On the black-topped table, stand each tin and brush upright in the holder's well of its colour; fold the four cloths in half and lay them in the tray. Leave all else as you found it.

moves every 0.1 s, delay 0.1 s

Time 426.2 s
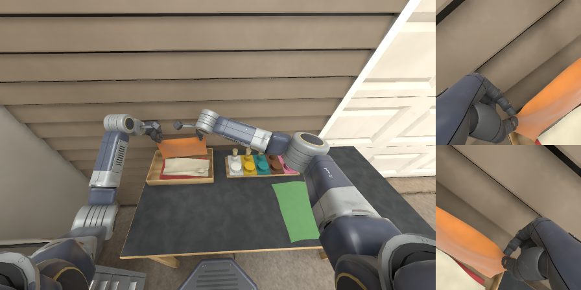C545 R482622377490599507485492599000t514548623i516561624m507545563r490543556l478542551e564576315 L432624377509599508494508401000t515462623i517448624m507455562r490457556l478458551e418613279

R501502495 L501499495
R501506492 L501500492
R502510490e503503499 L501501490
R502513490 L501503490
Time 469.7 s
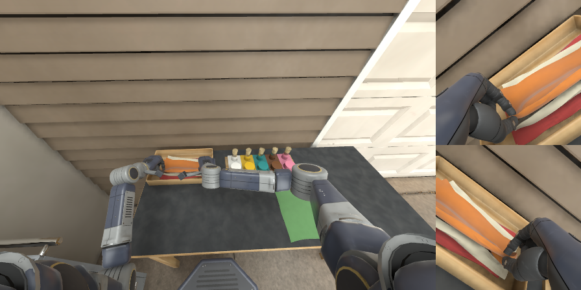C545 R484654351488598517485481597000t513548622i516561624m507545563r490543556l478542551e572598305 L433654354510598519494519402000t515462623i517448624m507455562r490457556l478458551e436634246

hold
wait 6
R500498496499500499500e499496503 L501499498498500500500
R500496493498500499500e499495503 L501498497497500500500
R500496492497500500500e500497502 L501498496497500500500
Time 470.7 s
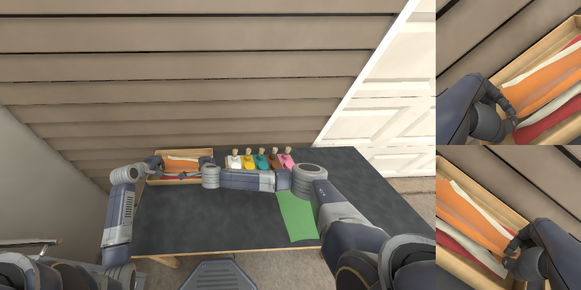C545 R484654351489598516485482597000t513548622i516561624m507545563r490543556l478542551e572597306 L433654353510598517494518402000t515462623i517448624m507455562r490457556l478458551e436633246

R501497492497500500500 L501499496497500501500
R501498491497500499500 L501500496497500501500
R501498492497500499500 L501500497497500500500
hold
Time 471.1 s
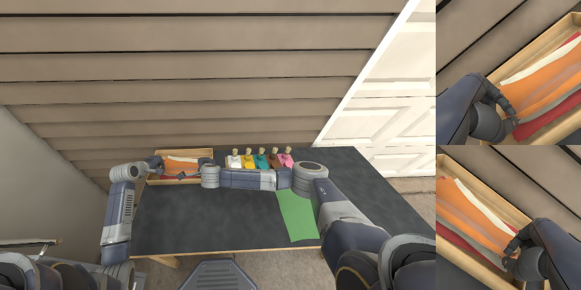C545 R484652347490599512485486598000t513548622i516561624m507545563r490543556l478542551e572597306 L433654352509599513494514401000t515462623i517448624m507455562r490457556l478458551e435633247

hold
hold
hold
hold
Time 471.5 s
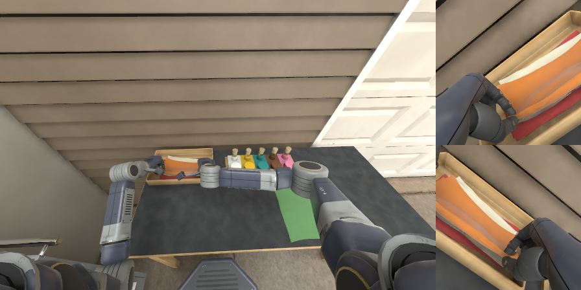C545 R484652346490599510485488598000t513548622i516561624m507545563r490543556l478542551e572596306 L434654352510599511494512401000t515462623i517448624m507455562r490457556l478458551e434633248

hold
hold
hold
hold
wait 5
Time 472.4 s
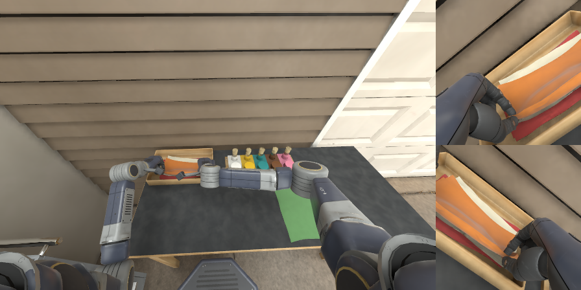C545 R484652346490599510485488598000t513548622i516561624m507545563r490543556l478542551e572596306 L434654352510599511494512401000t515462623i517448624m507455562r490457556l478458551e434633248

hold
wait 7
R500497502 L500495500
R500493505 L500491502
R500490507 L500488503
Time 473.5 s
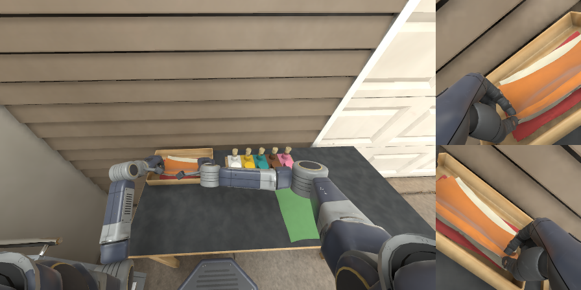C545 R484651348490599510485488598000t513548622i516561624m507545563r490543556l478542551e571596307 L433652352510599511494512401000t515462623i517448624m507455562r490457556l478458551e433633249

R500489509 L500486503
R501488510 L501483504
R501486511 L501481505
R500483511e499488506 L500479505
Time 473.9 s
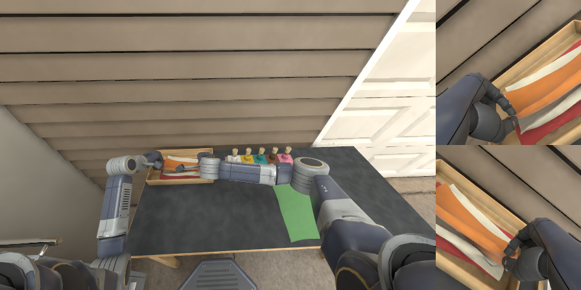C545 R484647352490599510485488598000t513548622i516561624m507545563r490543556l478542551e571594308 L433647354510599511494512401000t515462623i517448624m507455562r490457556l478458551e431631251

R500481511e498487506 L500477505
R500478510e498487506 L501475505
R500476508e499487506 L501473506
R500473506499500500500e498486506 L500471506499500500500
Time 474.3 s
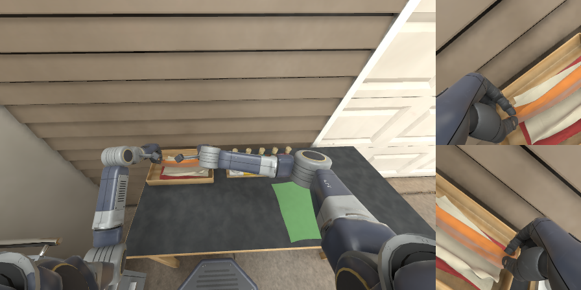C545 R483638357490599510485488598000t513548622i516562624m507545563r490543556l478542551e571589310 L433637357510599511494512401000t515462623i517448624m507455562r490457556l478458551e427629257

R500471504e499486505 L500469504
R501470499499500500500e500485505 L501468498499500500500
R501470492499500500500 L501468492498500500500
R502472484499500500500 L501472484
